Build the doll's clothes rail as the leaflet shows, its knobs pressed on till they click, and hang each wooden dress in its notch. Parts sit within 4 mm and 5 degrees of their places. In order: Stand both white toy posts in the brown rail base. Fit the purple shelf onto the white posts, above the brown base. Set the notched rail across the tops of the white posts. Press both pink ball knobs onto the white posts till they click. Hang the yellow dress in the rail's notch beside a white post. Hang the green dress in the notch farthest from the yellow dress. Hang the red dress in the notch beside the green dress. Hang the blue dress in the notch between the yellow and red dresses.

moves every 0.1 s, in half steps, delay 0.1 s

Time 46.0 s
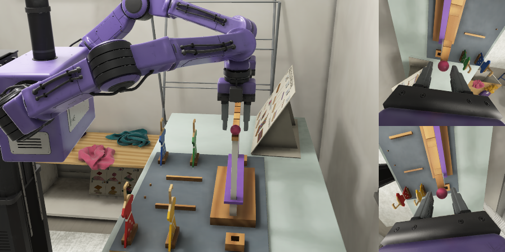C522 R528608515500600500599500486044e460555466 L538608583503599517401500517044e460540602

R425470464479500503494 L484452523496544502500
R397502452471500504500 L479466534498550503500
R377532446464500507494 L476474539496550502496
R368560444459502506500 L472484544496552502500
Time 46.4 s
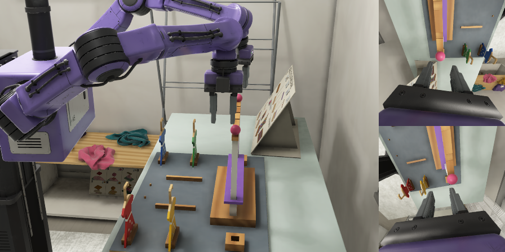C522 R517604510499599489599499486032e455549462 L536601587505599514408499538044e457536608

R367580446457502507500 L471492546496552502496
R374596451457500507500 L472498549496552502500e467484574
R382606453456500508500 L471502550499552502497e468488575
R398610455458500508500 L471504550499552502500
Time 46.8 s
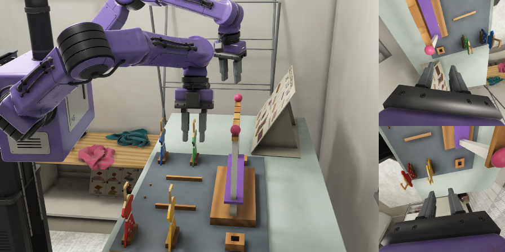C522 R498615502496595468599499485032e449545456 L532599593508599511421500562036e452533617

R416608457464500507497 L470504547498552499500
R442594461475500505497 L472506549498552499500
R465574466 L471506550498550499495
R484548477 L470508547500550500500
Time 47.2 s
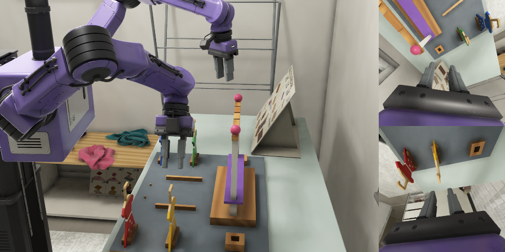C522 R486630495493587452599500486029e450547457 L528600601511599507441500581031e447532629

L470508547500552500500e467516574
R499512494 L470508547501552498500e465520576
R498506499 L471508550499552497500
L471506550499552497500
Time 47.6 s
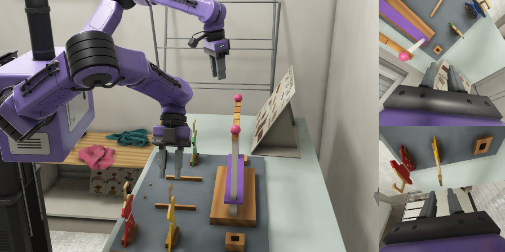C522 R485635493493587451599500485029e452549456 L523600608513599504464501593031e442534640

L471506550501552496500
L469504549502552497500
L470502547502550497500
L471502546502548497500e464538563
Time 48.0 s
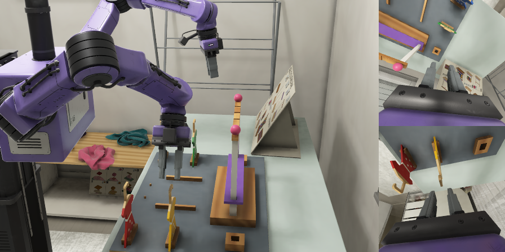C522 R484635493493587451599500485029e452549456 L519601616515599500491501600031e436538651

L475500541502544497500e471546560
L481500531502532497500
hold
hold
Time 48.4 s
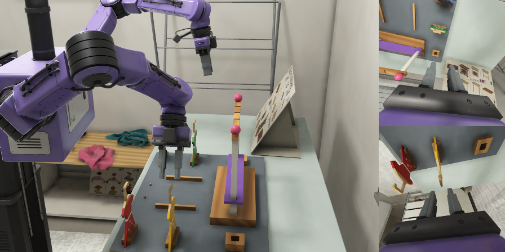C522 R484635493493587451599500485029e452549456 L515600622517598497513500599031e431545661

hold
hold
hold
hold
hold
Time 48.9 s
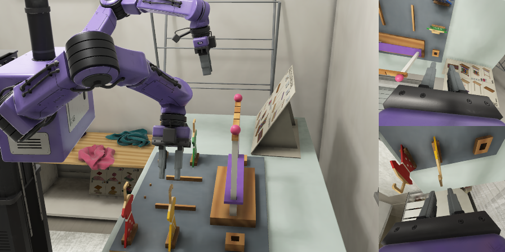C522 R484635493493587451599500485029e452549456 L515600622517598498515500599031e431546662

R502502501
R503502499
hold
hold
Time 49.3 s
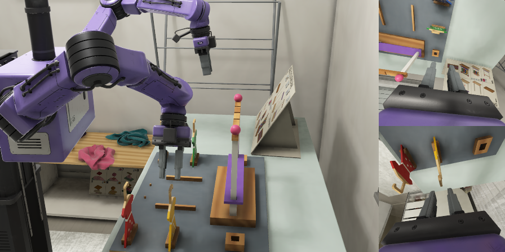C522 R485635493493587451599500485029e452549456 L515600622517598498515500599031e431546662

hold
R499514494 L497512498497514501500
R497528486500500500496 L492522494495528504500
R496542478 L487532494492542504500
R496550473500500500495 L486538493492548504500
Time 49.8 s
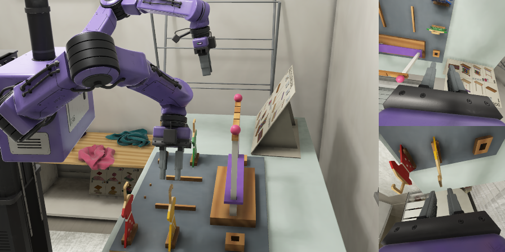C522 R485637492493587451599500485025e452551455 L514602622516599495522501598031e431548664

R496548473 L486538493491550503500
R497542476 L484538492492550502500
R497528483 L483538493492552502500e502544526
L483538493490552500500
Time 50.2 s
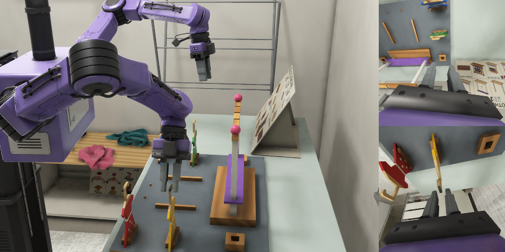C522 R484643488493587451599500485020e453554453 L512607621512598487546506589031e431554668

R499508497 L483538496488550499500
R500504500500500500480 L483536496488550499500
L483536496488550497500
L483536493488550497500
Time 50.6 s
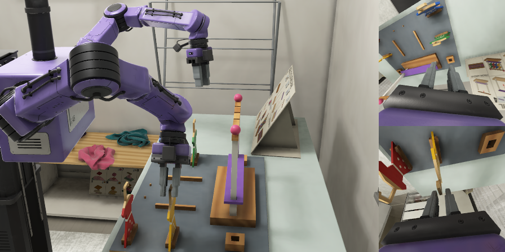C522 R484644487493587451599500485005e453554452 L510613620508597479568510573031e431561671

L483536493487550494500
L483536493487550494500
L485536494486548493500
R500500500 L486538493486548493500
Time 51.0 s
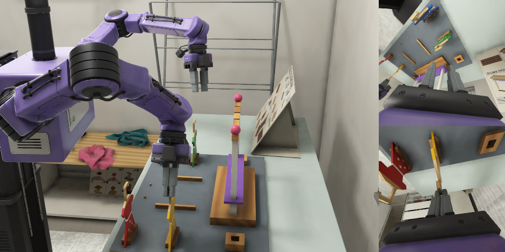C522 R484644487493587451599500485005e453554452 L507617619504596472583512555031e431565673

R500488500 L487536491484548492500
R500472500 L485536490484548492500
R500454500 L485536490483548489500
R500442500 L485536490483548489500
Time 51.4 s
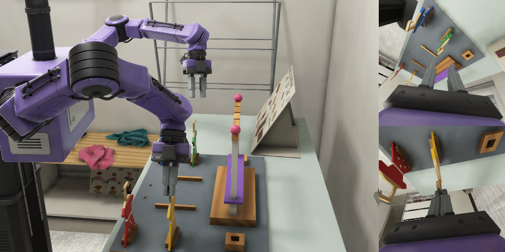C522 R484642487493587451599500485005e451552452 L505623617499593463595512528031e430571675

R499442502 L487536487483546486500
R500450500 L490536486483546486500
R500466500 L492536483483546486500
L494536481483544486500
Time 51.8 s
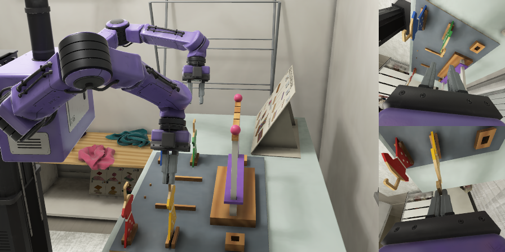C522 R484634487493587451599500485005e449549452 L503627616496590456600507506031e430574676

L495538479486532488500
L496538478
L495530482
hold
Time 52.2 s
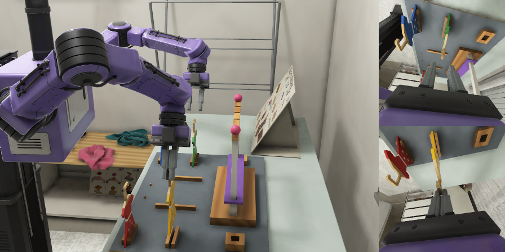C522 R484632487492587451599500485005e448548452 L503633613493587451599500486031e431576676

hold
hold
hold
R502480501501494498500 L500514493
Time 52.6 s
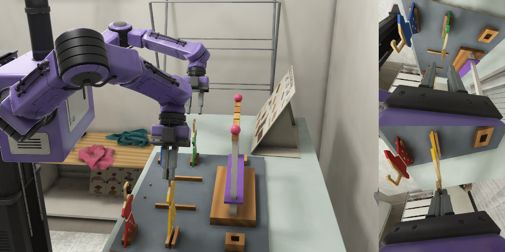C522 R484632487493587451599500485005e448548452 L502635612493586450599500486031e432576676

R504456505504486498500 L499526487500500500494
R513420516507474497500 L496542478
R523394530509464494500 L495550472500500500496
R535378545509456494500 L495548472500500500500
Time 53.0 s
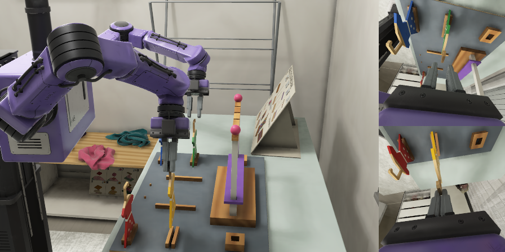C522 R486623489499588453600499496005e443543451 L502639609493587450599500485021e433576675

R544372556508452491500 L496542478
R553372568506450492500 L498528484
R559376574505448489500 L498518492
R565382583502448489500
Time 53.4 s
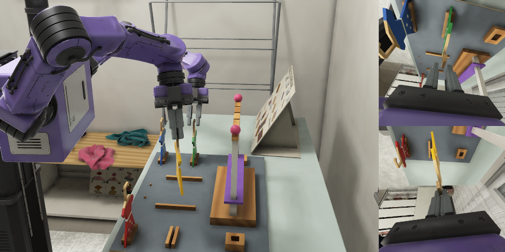C522 R492606497512590457598495517005e439538453 L501644606492587450599500485021e435576674

R570386586501448488500 L500504500500500500480
R574394591499448487500 L500502500
R578398594497448486500
R583406598496448485500
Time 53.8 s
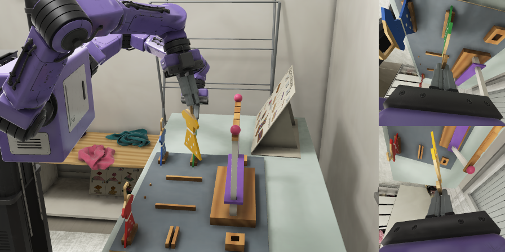C522 R503586512530588464588489546005e438532464 L501645606492587450599500485005e436576674

R588412601494448484500
R592420603492448483500
R597428607489450480500 L500500500
R600438609486450481500 L500488500
